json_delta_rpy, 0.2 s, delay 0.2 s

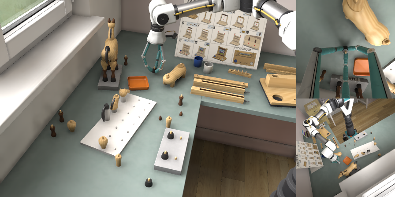R 618 -501 770, 0 0 -100, 11 99 0, 15, tips 0 -14 198, 12 7 198, -11 7 198. Base. Camera 366 727 1535, 17 -78 -60, -97 -25 5

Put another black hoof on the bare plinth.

{"arm": {"position": {"x": -18.2, "y": 39.5, "z": 14.6}, "rotation": {"roll": 0.4, "pitch": -0.4, "yaw": 4.2}, "grip": 0.00}}
